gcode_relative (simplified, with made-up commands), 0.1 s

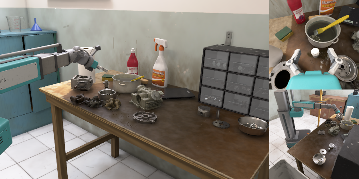R 774 -311 137, 55 -63 -54, -75 -66 -1, 70. Camera -576 -578 483, 95 6 -32, 7 -100 1

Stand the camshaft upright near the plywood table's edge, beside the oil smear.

G91 G1 X0.0 Y0.0 Z-9.9
